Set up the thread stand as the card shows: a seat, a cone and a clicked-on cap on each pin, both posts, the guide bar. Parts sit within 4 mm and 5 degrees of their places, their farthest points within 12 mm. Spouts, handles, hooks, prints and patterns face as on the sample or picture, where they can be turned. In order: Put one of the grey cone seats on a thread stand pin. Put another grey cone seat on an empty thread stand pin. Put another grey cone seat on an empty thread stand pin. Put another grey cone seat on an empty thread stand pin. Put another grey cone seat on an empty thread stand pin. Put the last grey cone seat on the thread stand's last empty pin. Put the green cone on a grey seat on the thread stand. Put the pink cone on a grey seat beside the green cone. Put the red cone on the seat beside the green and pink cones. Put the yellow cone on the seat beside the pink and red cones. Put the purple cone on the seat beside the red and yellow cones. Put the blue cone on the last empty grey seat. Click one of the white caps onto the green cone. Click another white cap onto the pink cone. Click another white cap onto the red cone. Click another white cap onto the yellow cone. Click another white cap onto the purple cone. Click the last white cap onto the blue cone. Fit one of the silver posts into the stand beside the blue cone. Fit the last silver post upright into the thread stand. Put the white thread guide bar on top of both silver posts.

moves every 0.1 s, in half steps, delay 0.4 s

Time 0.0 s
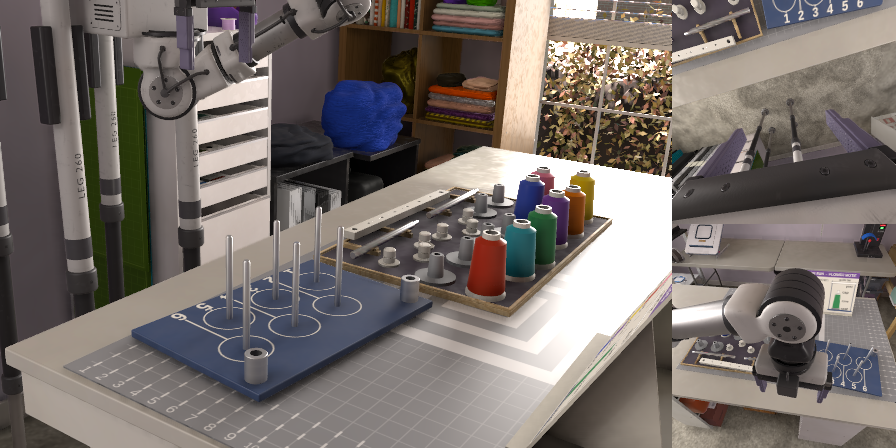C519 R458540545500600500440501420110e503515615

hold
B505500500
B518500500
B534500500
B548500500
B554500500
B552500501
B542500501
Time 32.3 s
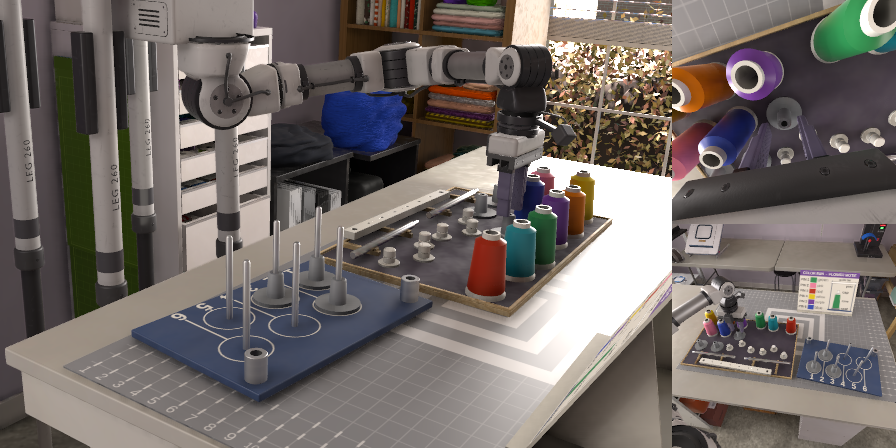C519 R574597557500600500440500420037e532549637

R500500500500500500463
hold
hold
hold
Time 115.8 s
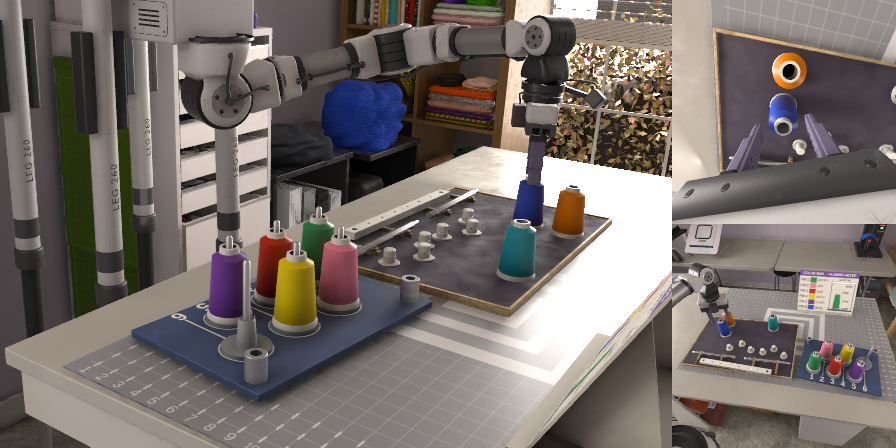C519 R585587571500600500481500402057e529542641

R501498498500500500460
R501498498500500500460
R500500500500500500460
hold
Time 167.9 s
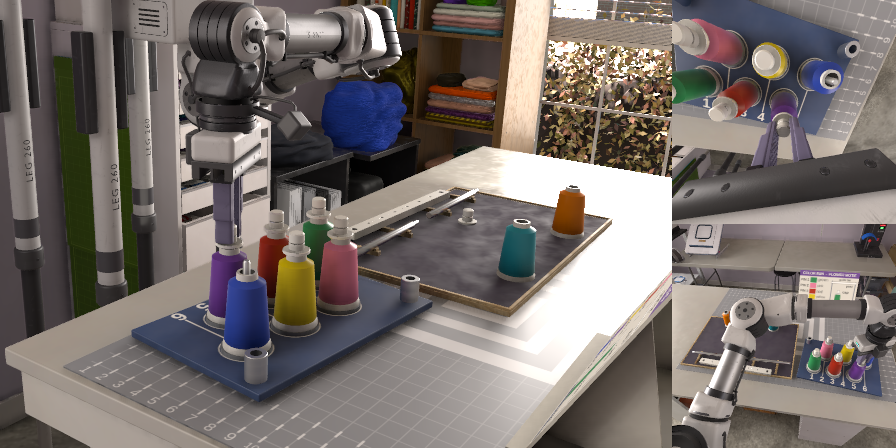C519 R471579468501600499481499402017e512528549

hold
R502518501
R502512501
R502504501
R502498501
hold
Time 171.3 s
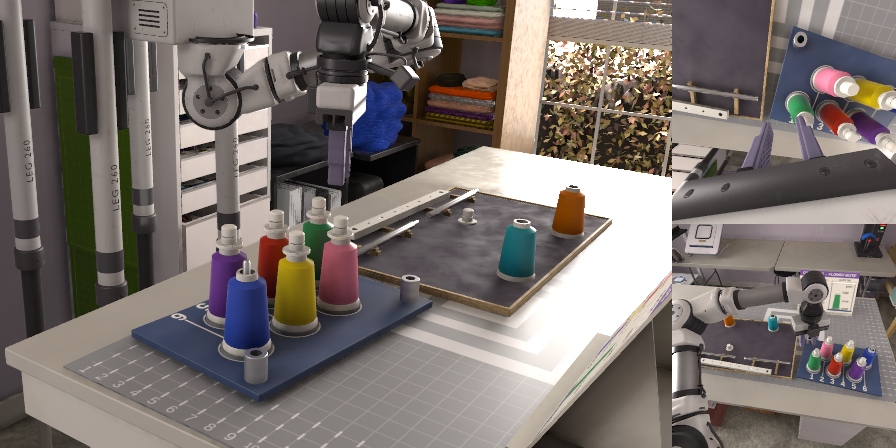C519 R505572508500600499481499402032e533531592

R572522587e478488598
R572520587
R572520587
R573522586
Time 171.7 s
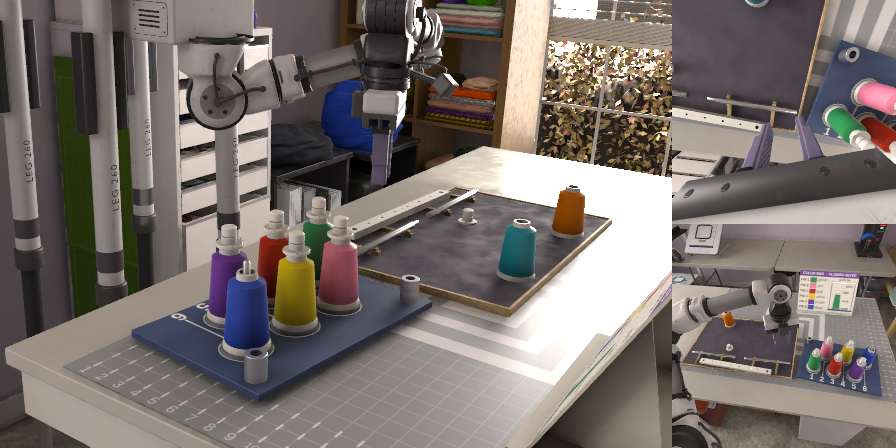C519 R520576526500600499481499402032e535537613

R573524586
R570526586e469508570
R571530585501500498500e465494565
R567538580e470500552
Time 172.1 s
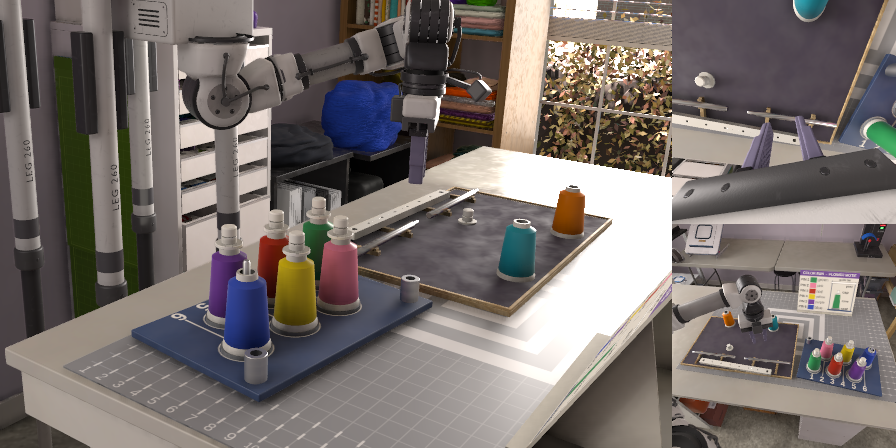C519 R535580543500600500481499402032e531538633

R558546568
R541546549
R524538527
R509526512
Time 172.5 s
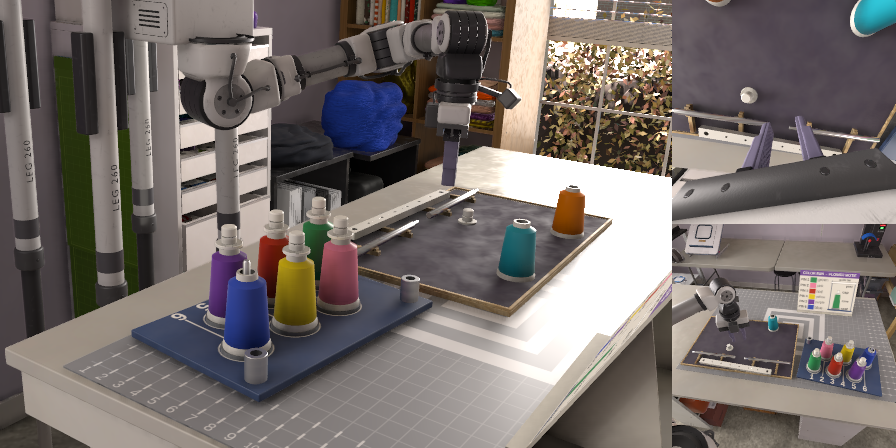C519 R550585561500600500481500402032e525540647

hold
hold
hold
R501508498
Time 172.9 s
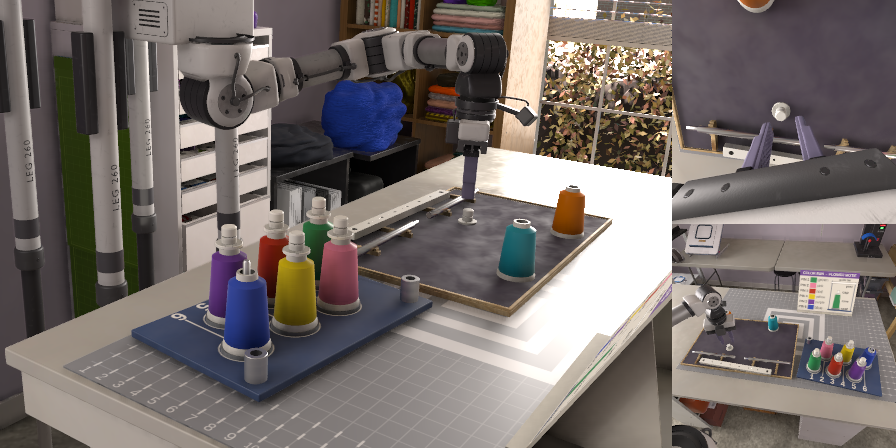C519 R559594571500600500481500402032e522545654

R501516498
R500530500
R500536500
R500534500
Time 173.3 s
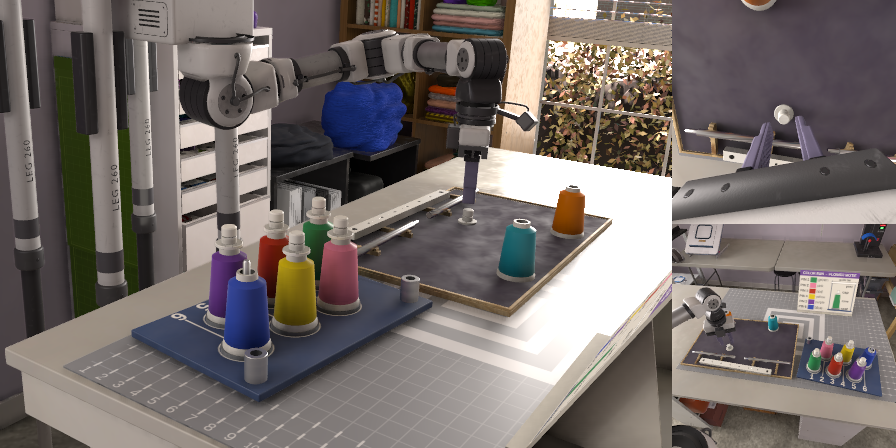C519 R559596572500600500481500402032e522545654

R500524500
R500512500
hold
hold
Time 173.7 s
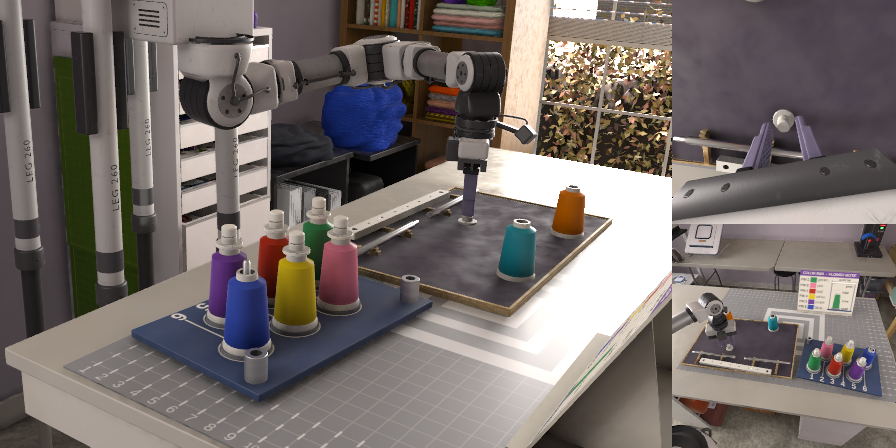C519 R559602572500600500481500402032e523548655

R500500500500500500468
hold
hold
hold
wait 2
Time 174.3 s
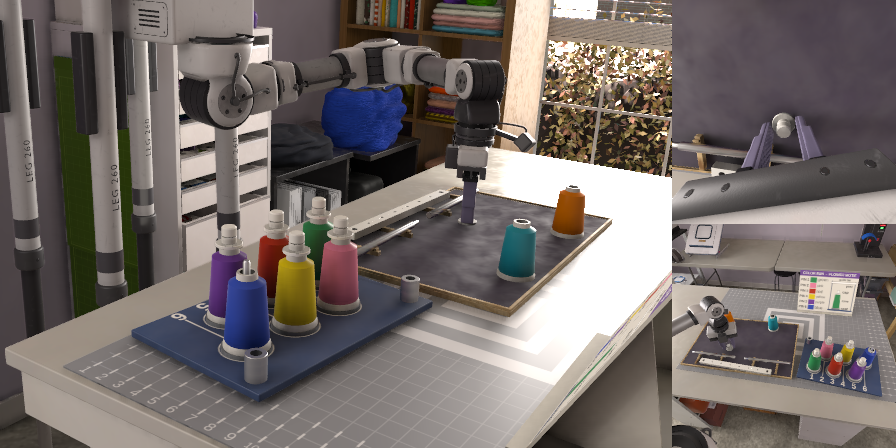C519 R560604572500600500481500402032e523550655

R498494499
R499482497
R493464489
R482444471
R468436452
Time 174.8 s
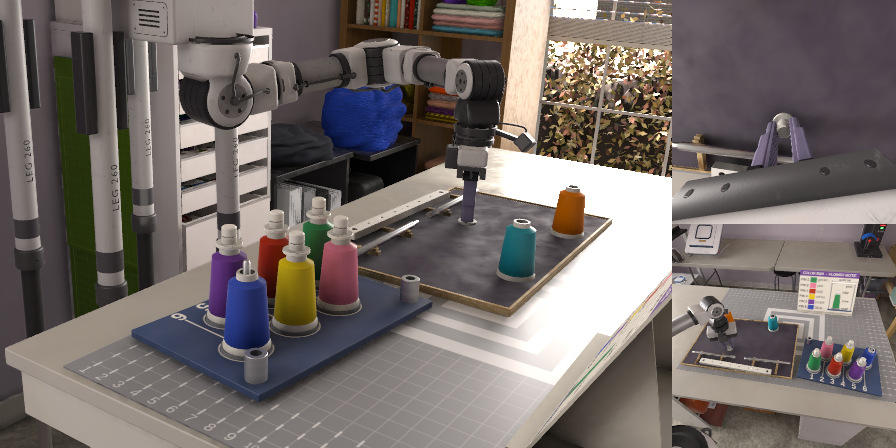C519 R559604572500600500481500402017e523550655

R456440431
R447452419
R442460412
R442468409
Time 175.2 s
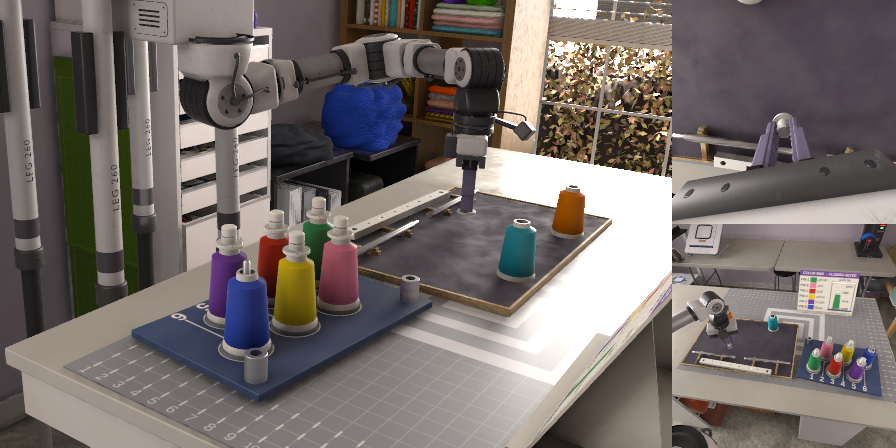C519 R558598569500600500481500402017e523546653

R440472408
R440476408
R440478408
R441478406
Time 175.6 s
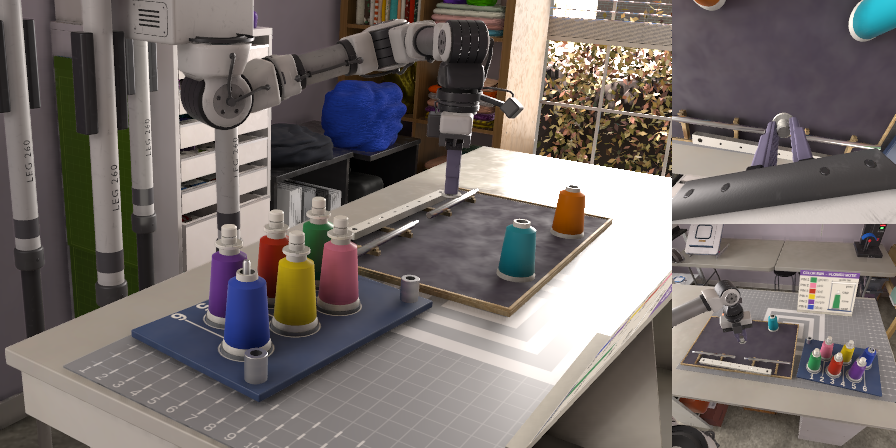C519 R548587554500600500481500402017e528539642

R441478406
R440478408
R440478408
R442478409
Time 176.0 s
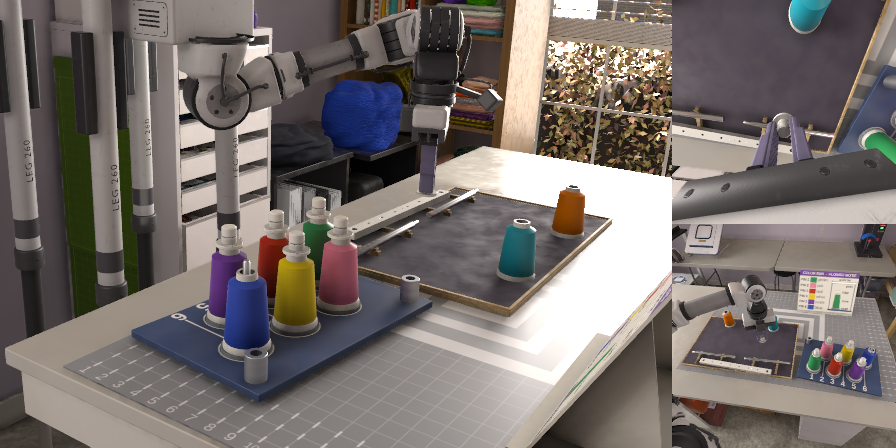C519 R535582535500600500481500402017e532534625

R440476408
R440476408
R440476408
R440478408
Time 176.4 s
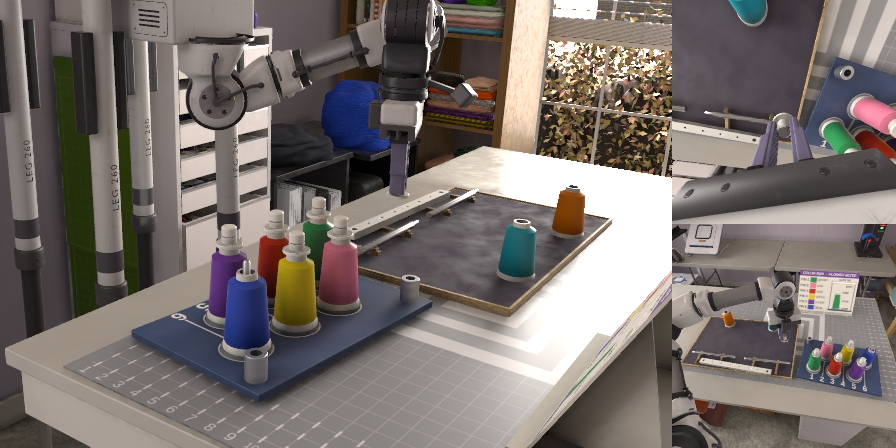C519 R523577516500600500481501402017e533529605

R440478408
R440478408
R442478409
R440480408
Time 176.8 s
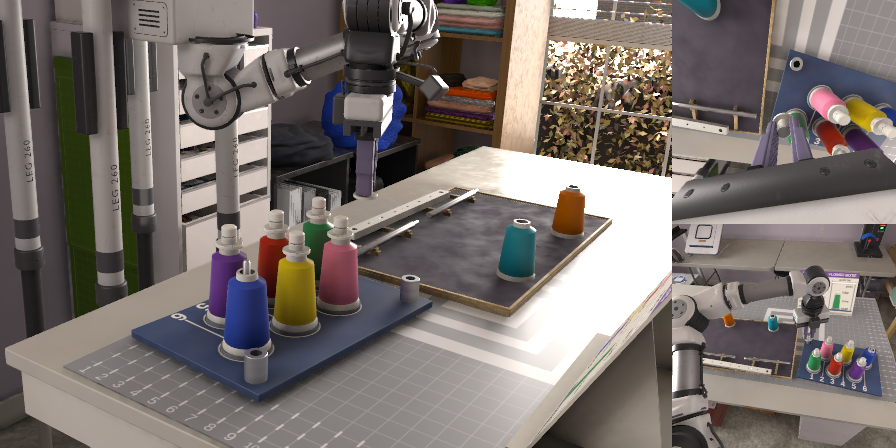C519 R510572497500600501481501402017e530526585

R441482406499500502500
R441488406
R441498406
R445514415
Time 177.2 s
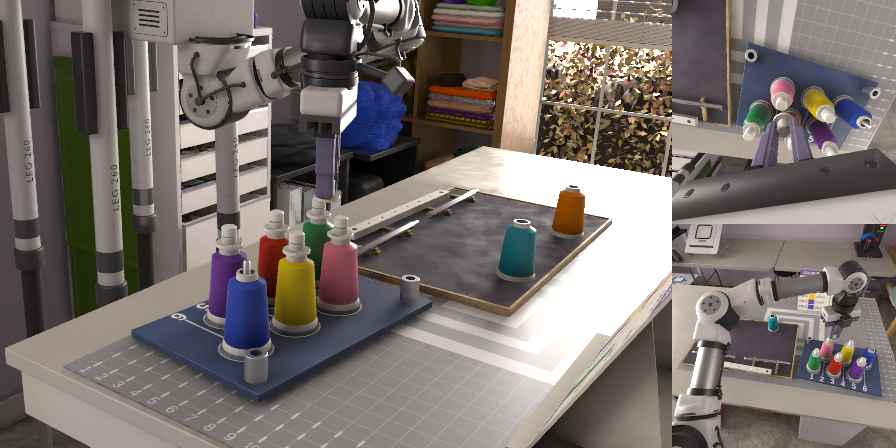C519 R498568478500600501481501402017e521524564

R455532430
R471542454
R486538476
R496526491
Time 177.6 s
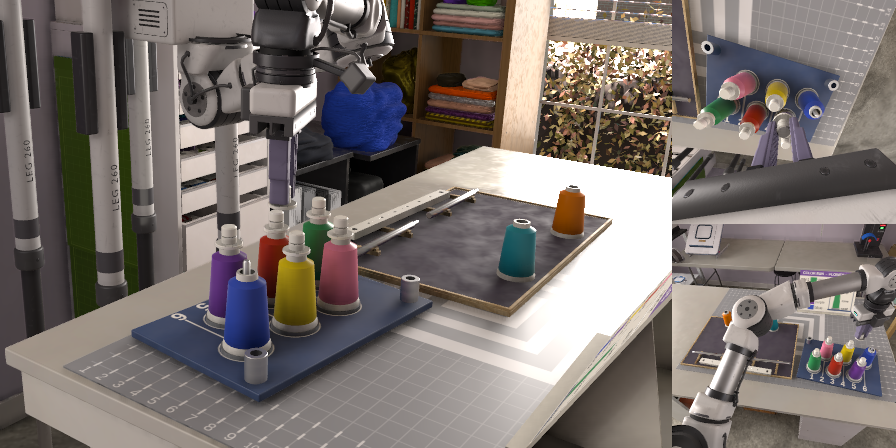C519 R486565459500600501481501402017e507525545

hold
hold
hold
R501506503
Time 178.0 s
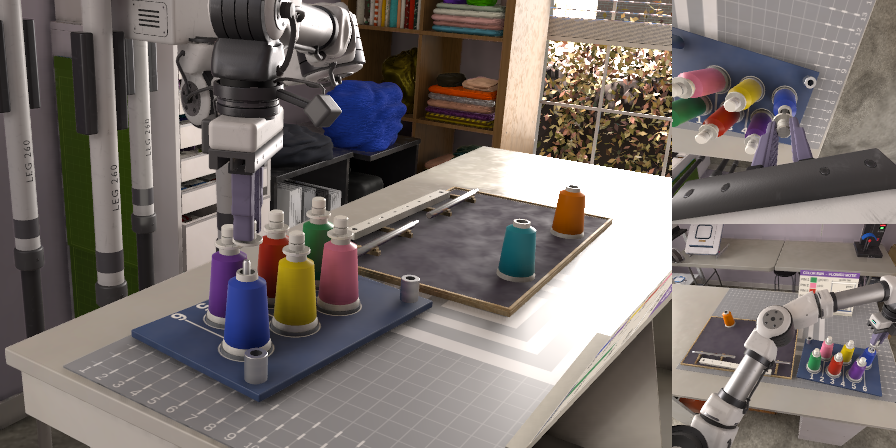C519 R479572449500600501481501402017e499530535

R501514503
R501518503
R502518501
R502518501
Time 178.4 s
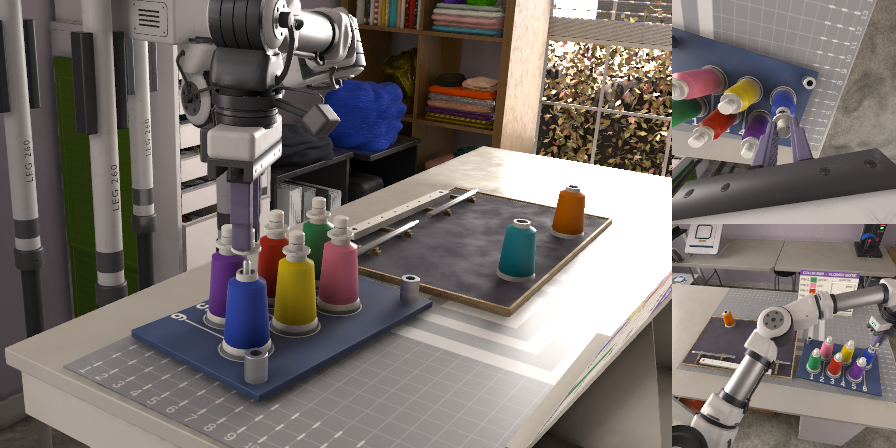C519 R478574448500600500481500402017e499531535

R500520500
R500522500
R500524500
R500526500
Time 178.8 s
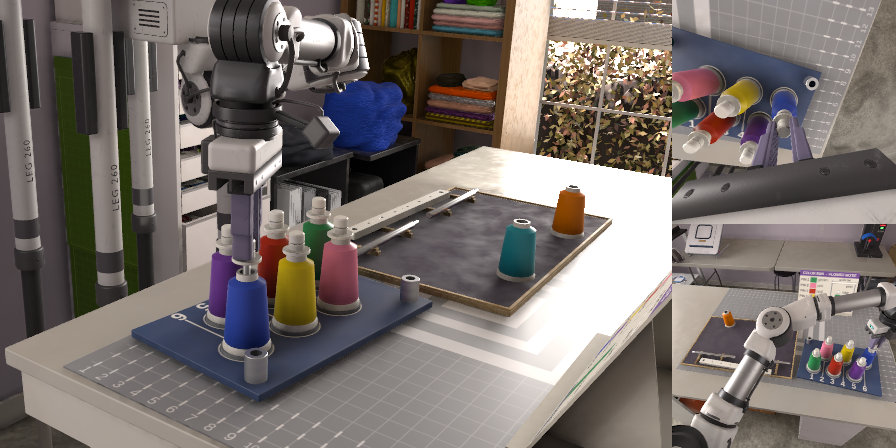C519 R479577449500600500481500402017e500532536

R500532500
hold
R502526501
hold
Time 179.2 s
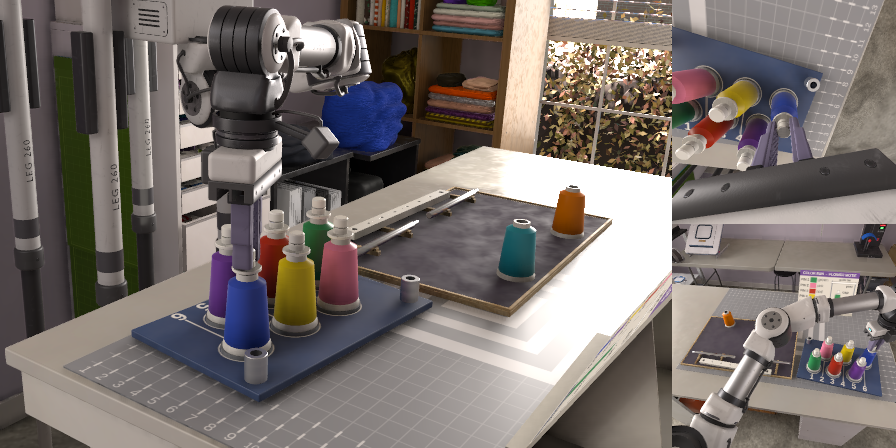C519 R478580449500600499481499402017e501533536

hold
R502520501
R502512501
R502506501
R502500501
R502498501500500500500
hold
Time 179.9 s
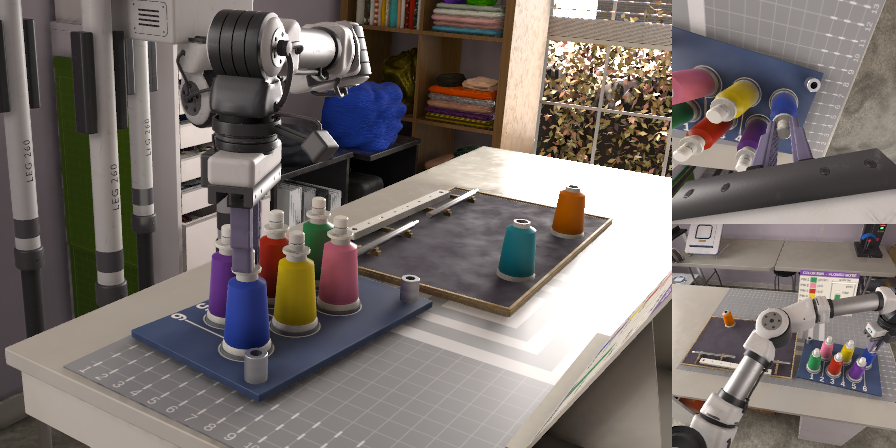C519 R478580449500600500481500402017e501534536

hold
R502498501500500500515
hold
hold
hold
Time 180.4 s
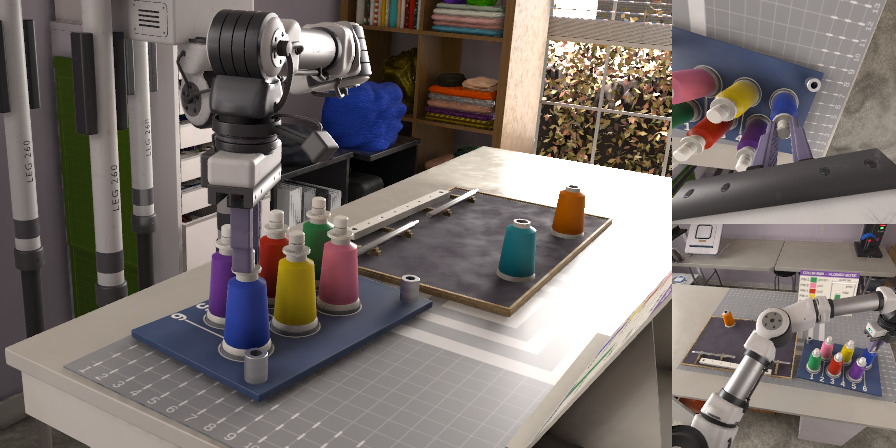C519 R478580449500600500481500402017e501533536

R498494499
R498482499
R500462500
R501442503
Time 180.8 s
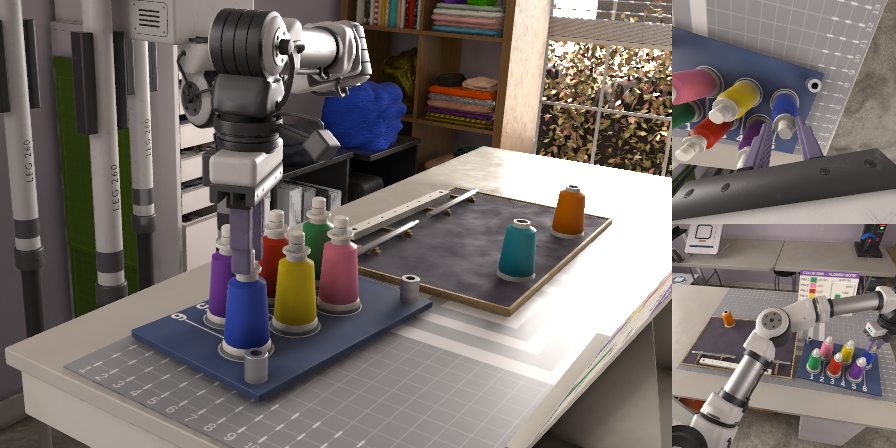C519 R479580449500600500481500402032e501533536

R505438515498496503500
R515448534495488509500e532468541
R529468558495480513500
R536484578492474518500
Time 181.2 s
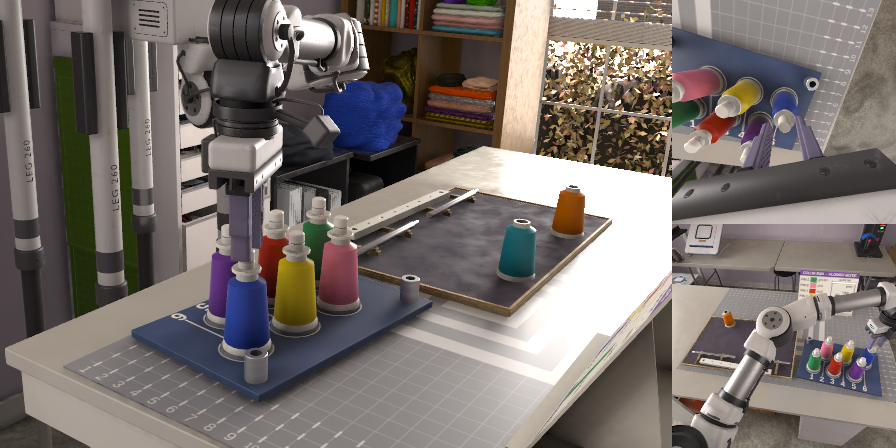C519 R479575449500600500481500402032e500532536

R539498589493470521490
R543506594492468523500
R544512592492468523500
R544514592492468523500
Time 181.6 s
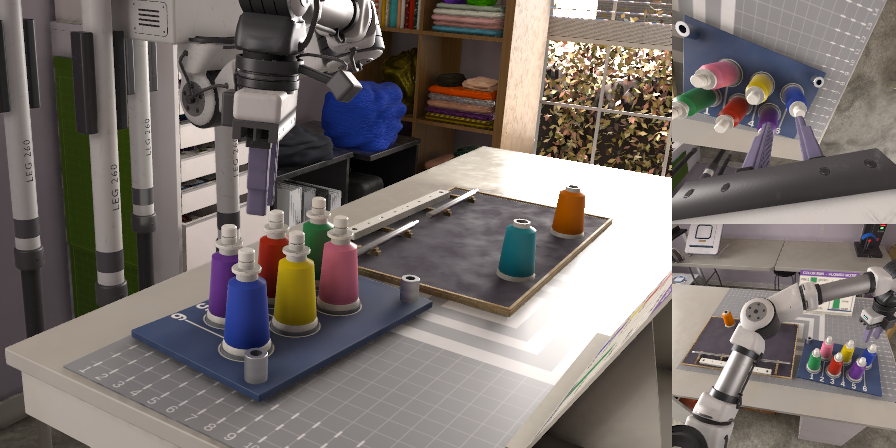C519 R483566457494600497491496401032e505526543

R543516594492468523500
R544516592492468523500
R544516592492470523500
R545514590492470523500
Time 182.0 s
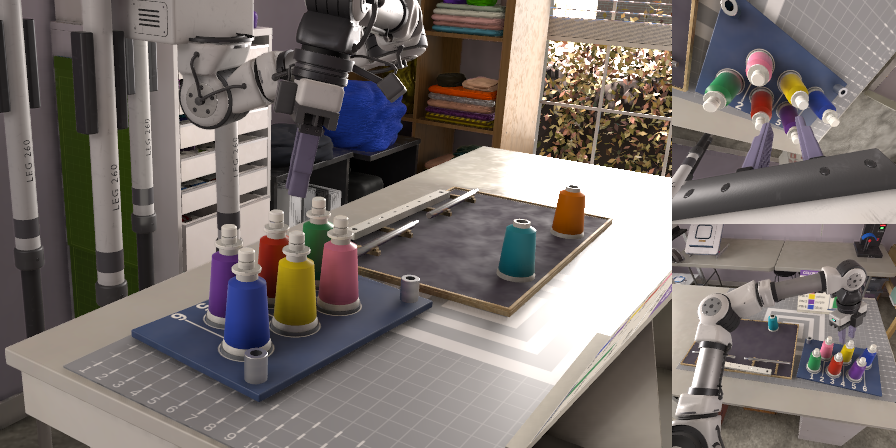C519 R491567476481597487514490402030e524527566

R544516592492468523500e515538635
R544516592492468523500
R547514591493470521500
R547514591493470521500
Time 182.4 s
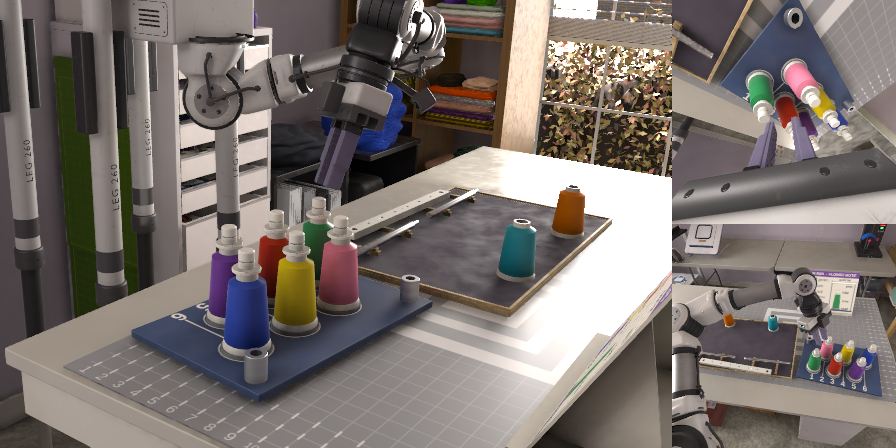C519 R500570495470592475537487408022e534533593

R547518591492470523500
R547526591492468523500
R546536589491470520500
R545548583492472518500
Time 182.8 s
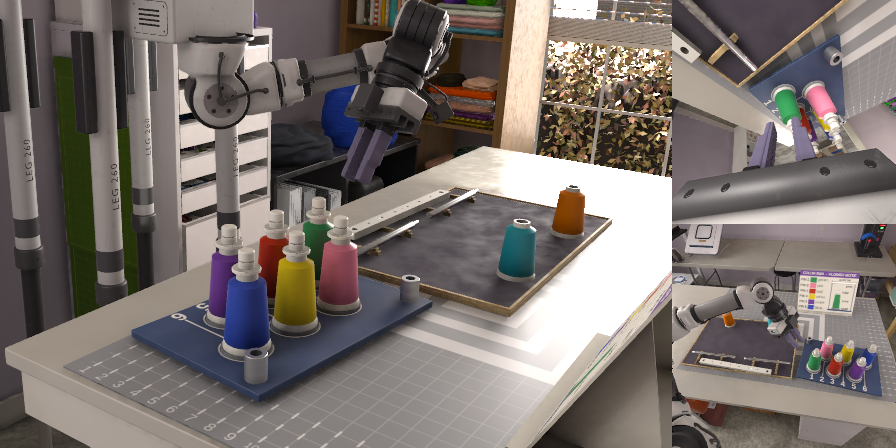C519 R510573514463585462559490420022e536542621

R537562572495476518500
R527574553495482513500e453558565
R517570531498488508500e467542541
R510552515e484532516
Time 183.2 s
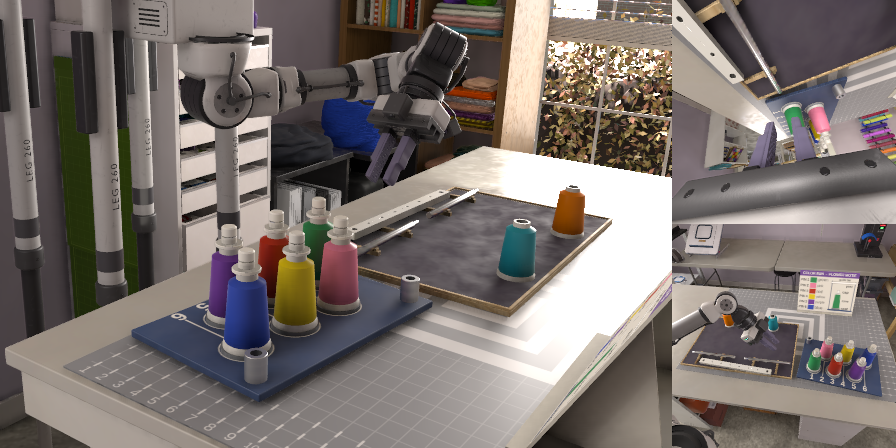C519 R519579532461576448576495435022e529556646

R504530505e494514506
Re498504503
hold
hold
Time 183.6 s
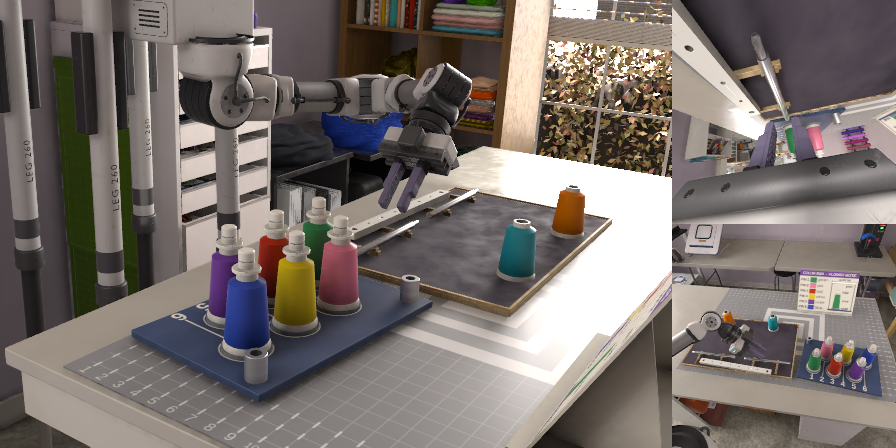C519 R524592541461570441584500445022e519568660

hold
R498508499
R498518499
R498532499
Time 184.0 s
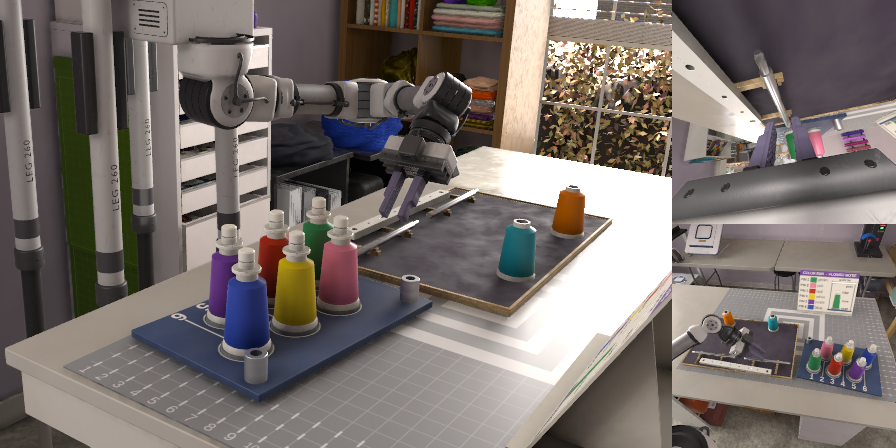C519 R524595542461571441584500445022e518570661

R501540498500502500500
R501536498
R500526500
hold
R500504500
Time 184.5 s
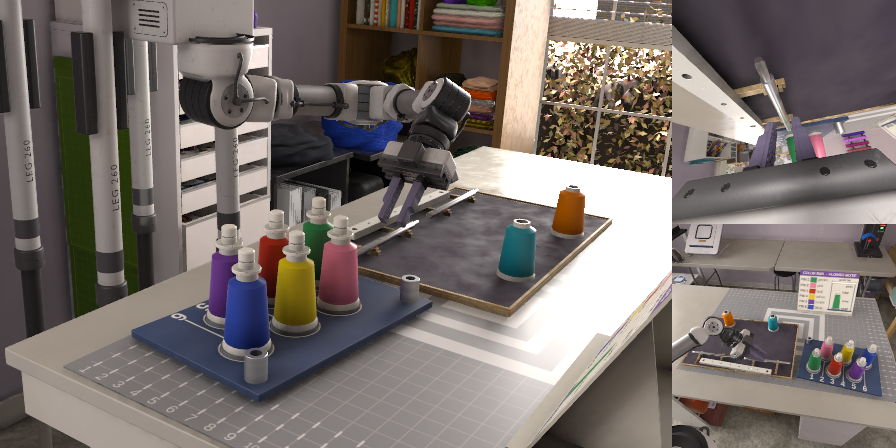C519 R524598542461571441584500445022e518572661

hold
R500500500500500500478
hold
hold
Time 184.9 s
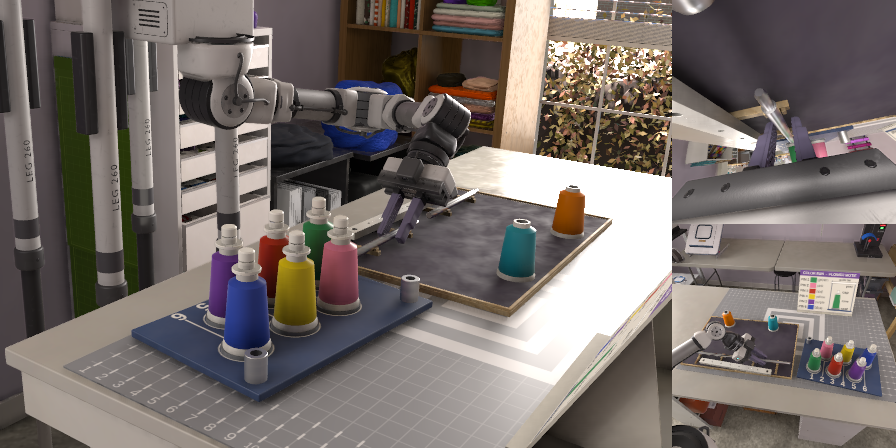C519 R524604541461571441583500444022e518575661

hold
hold
hold
R500494500
R500480500
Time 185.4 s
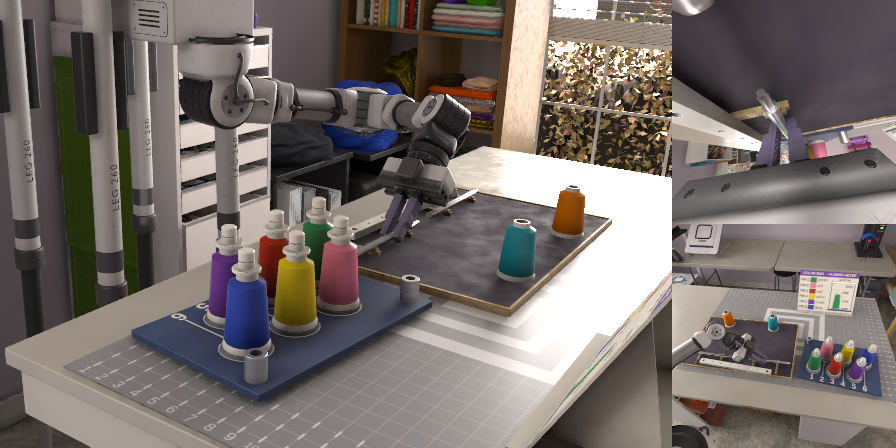C519 R524604541461571441583500444011e518575661

R498456499
R499428497
R498406492499502497500
R495392485501506494500
R487390474502510489500
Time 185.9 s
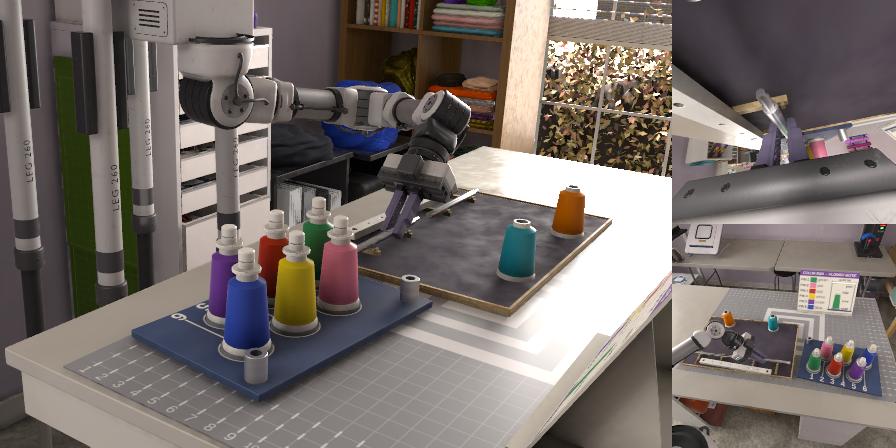C519 R524601541461571441583500444011e518574661

R481394461503514483500
R479408449502518476500
R474426437503522471500
R473448431504522470500e527422421
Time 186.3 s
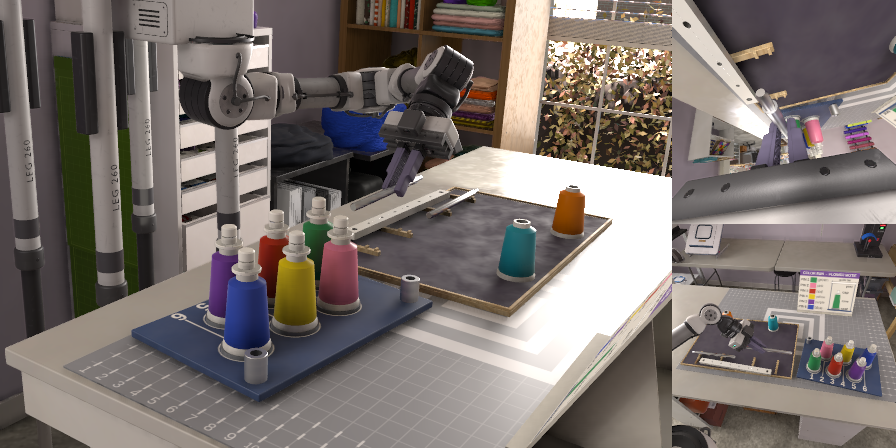C519 R524582539462573443582498442011e521564658

R474468430505524468500e521428422
R474478430503524467500
R474484430505524468500
R474484430505524468500
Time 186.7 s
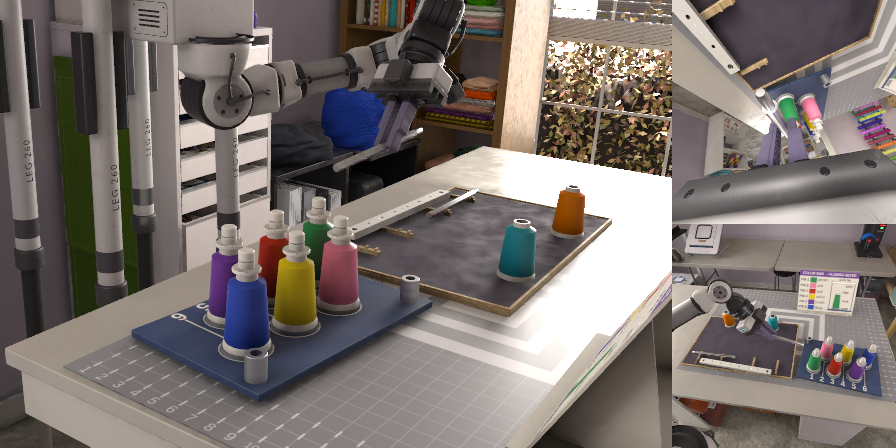C519 R519564528468580449571486432011e528548646

R475484431504524470500
R475484431502524469500e501464413
R475484431505524468500e506486402
R474482430505524468500e506502393
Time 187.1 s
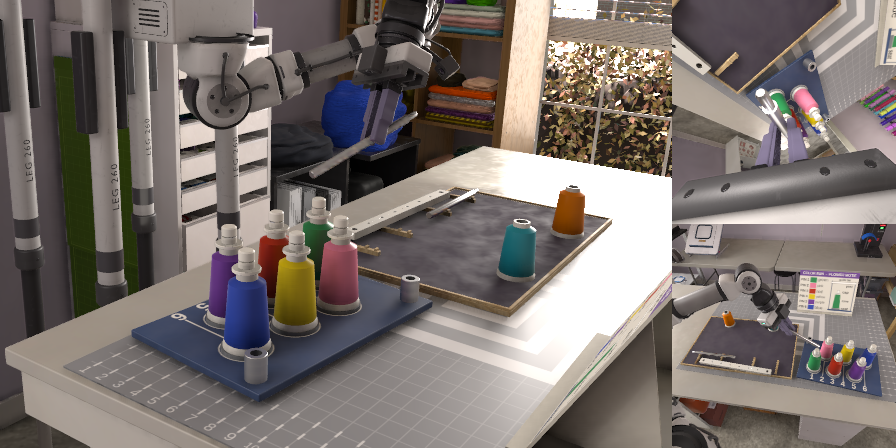C519 R513560514479588457554474420011e532534629

R474484430505522468500e499500393
R475484431503522467500e491498398
R475482431503524467500e481488404
R476482429505524468500e475486407
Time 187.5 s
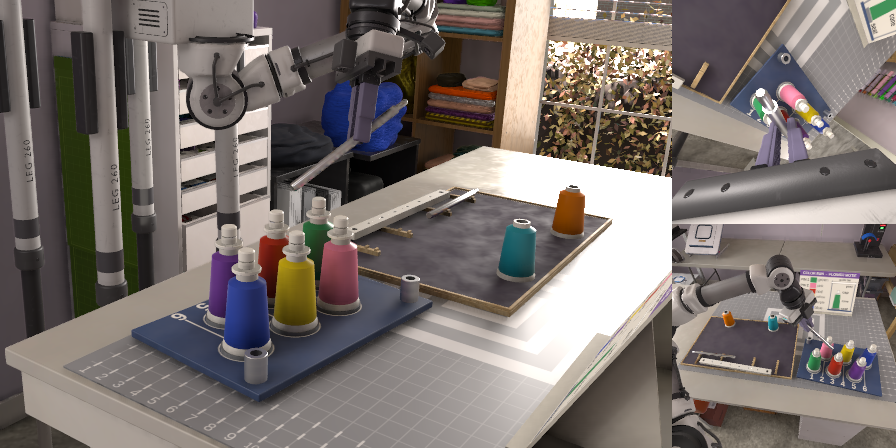C519 R508556500492592462532466411011e532527610

R476482429505524468500e471490405
R475480428505524468500e466486414
R475480428505524468500e461482420
R475480428503524467500e459492419
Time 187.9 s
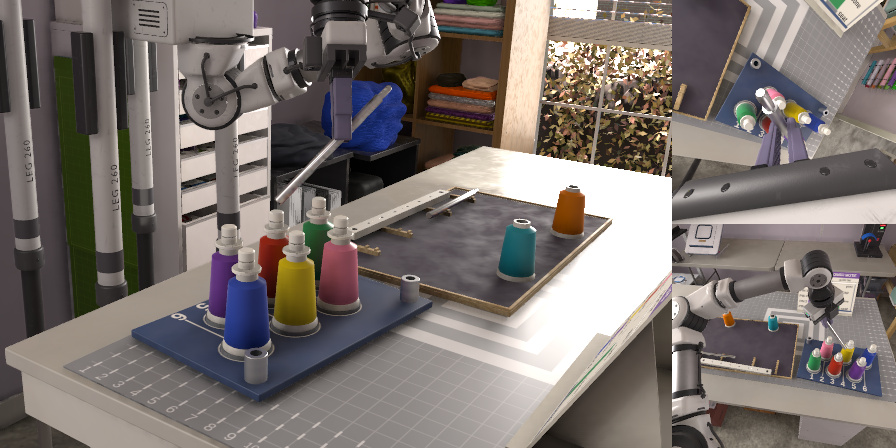C519 R503553485507593465509464407011e531527589

R474480430503524467500e458496425
R475482428505524468500
R475478428505524468500
R475480428505524468500e445490439
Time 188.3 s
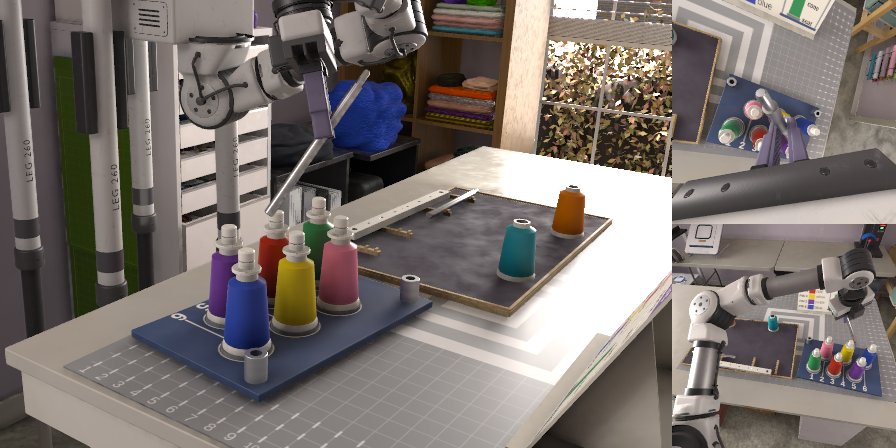C519 R498549470523591466485468406011e524523570

R475482428503524467500e449506436
R476494426502524469500e450510439
R474508425504524470500e449506448
R475532431504522470500e457512455
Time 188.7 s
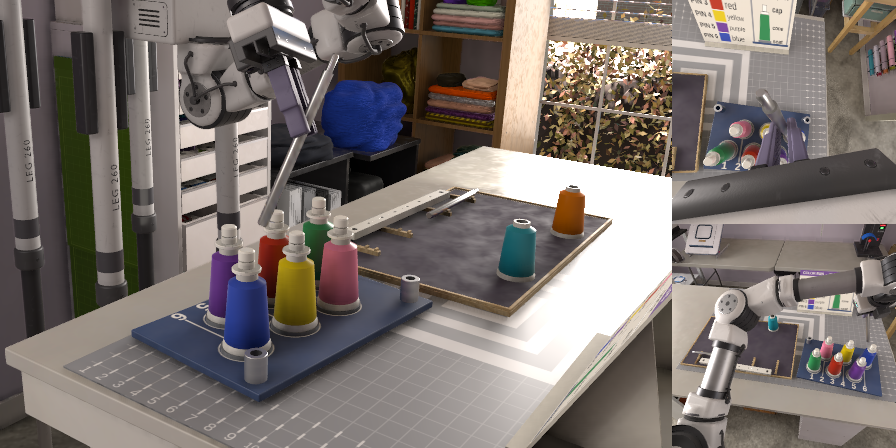C519 R492545456537585463462478410011e513521555

R478560439503520471500
R484584452503516479500
R490592469502510488500
R495580485500506496500
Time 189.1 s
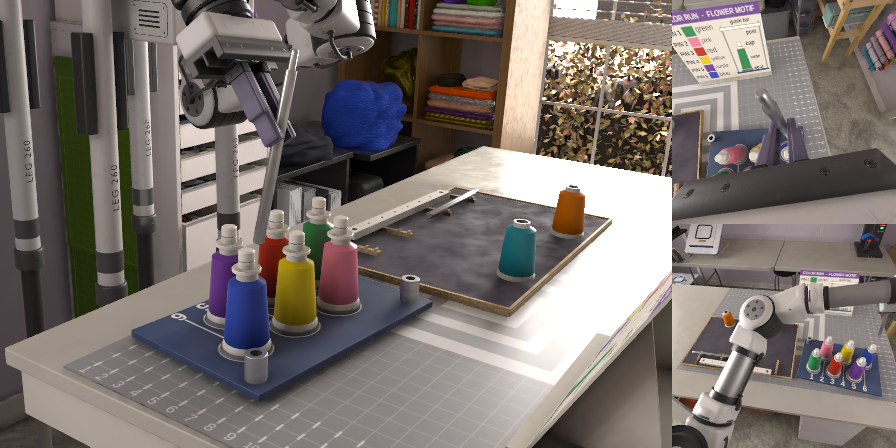C519 R487545440548577458444490418011e503522543

R499558495
R500532500
R500514500500500500500
R500502500
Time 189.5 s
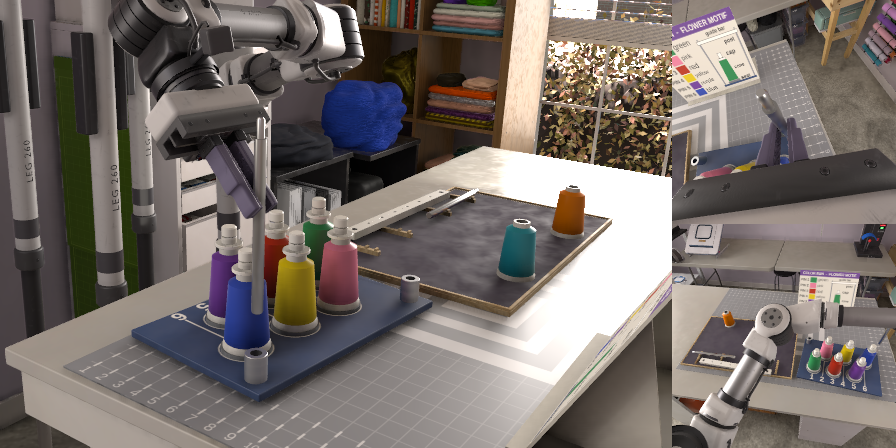C519 R484561432554571455436500423011e498528536

hold
hold
R499506502
R501512503
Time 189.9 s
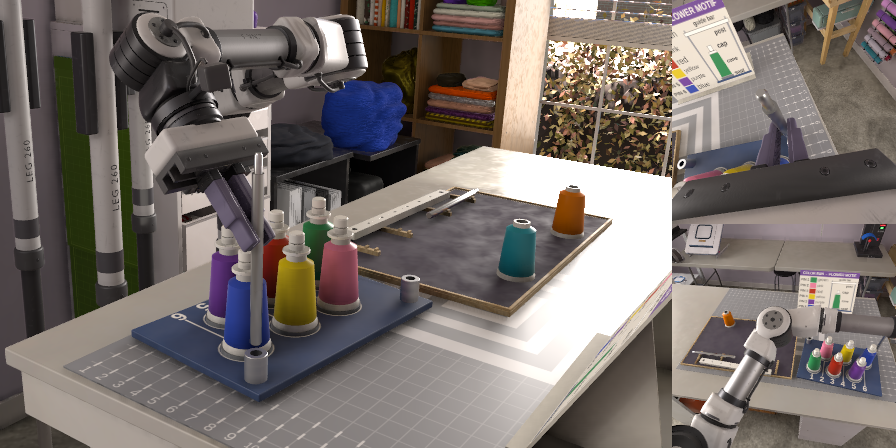C519 R484567431554571454435500424011e500531536

R501518503
R502518501
R500520500
R500522500
R500528500
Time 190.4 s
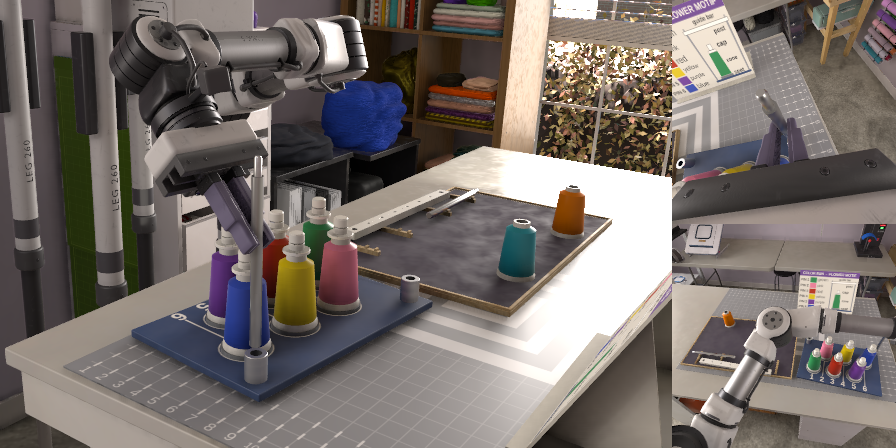C519 R484568432554571454435500424011e500532536

R501534498
R501540498
R501542498
R503538499
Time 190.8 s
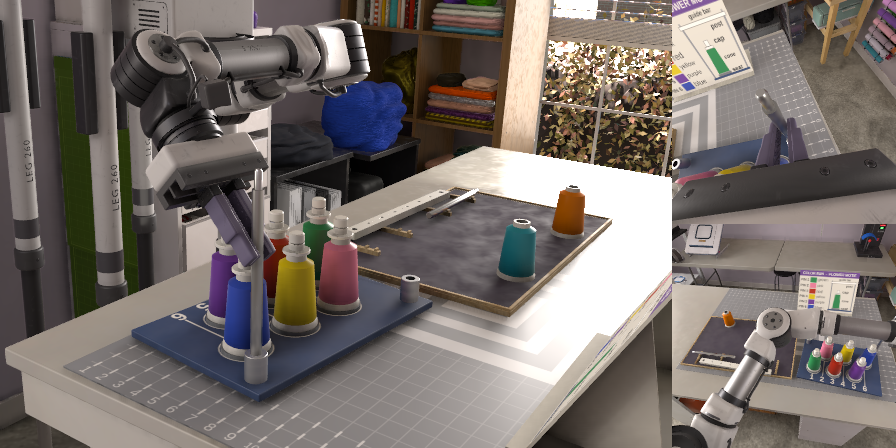C519 R484572432554570454435500424011e501533536

R503534499
hold
hold
hold
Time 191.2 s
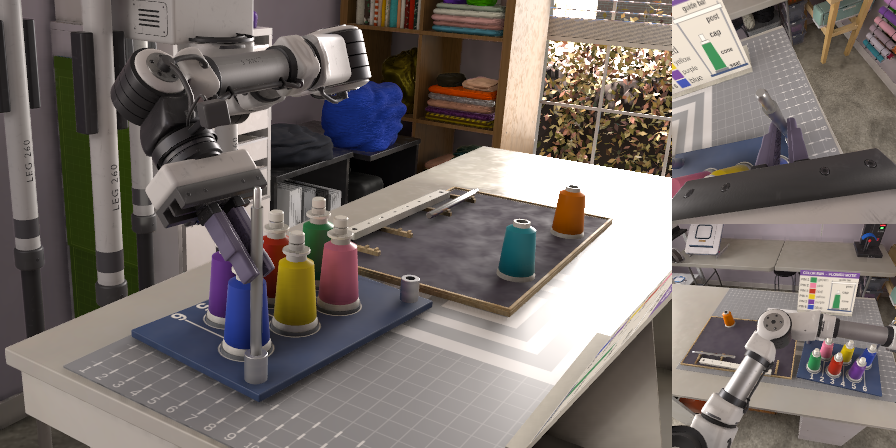C519 R484577432554570454435500424011e501535535

R501524498
R501522498
R501518498
R501510498e500510496
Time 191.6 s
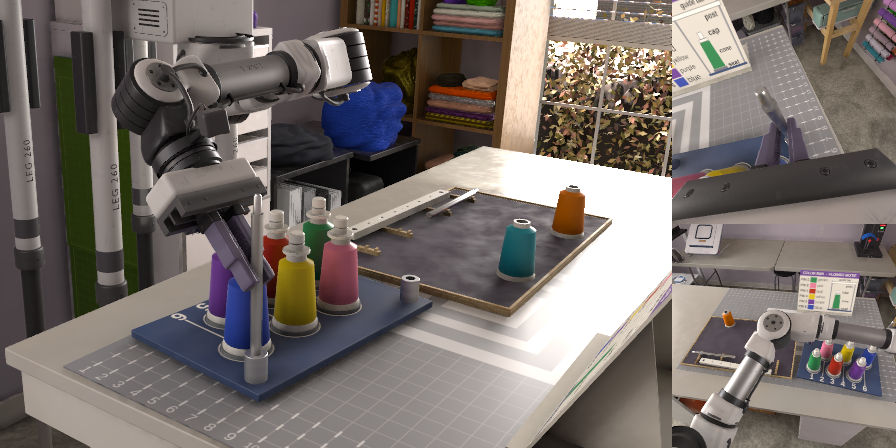C519 R484578432555569453435499424011e502536535

R501504498
R501498498
hold
R500496500
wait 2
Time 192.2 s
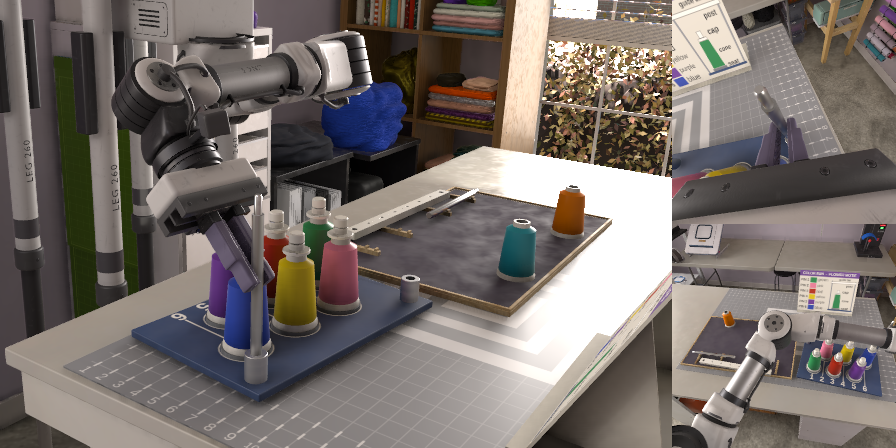C519 R484578432554570454435500424011e502536535

R499496502500500500511
hold
hold
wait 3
R495502504
